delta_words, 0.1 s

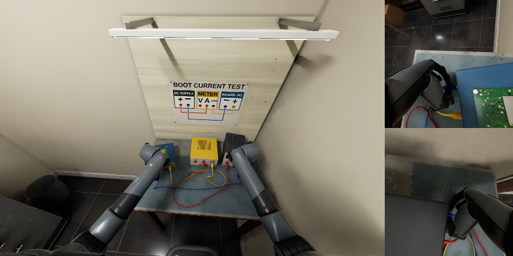R 264 707 386, -40 83 38, 65 55 -53, 0, tips 17 34 108, 25 55 109, 6 45 63, -14 43 57. L -191 706 368, 42 85 33, 64 -53 55, 0, tips 17 -34 108, 25 -55 110, 6 -45 63, -14 -43 56. Base. Camera 744, 0 68 73, 100 0 0

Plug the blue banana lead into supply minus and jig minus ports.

R away 2 open 1t503508496i500492496m500500500r500500500 L away 2 tipaway 0 open 1t501493497i500508495m500500501r500500500 B500500500
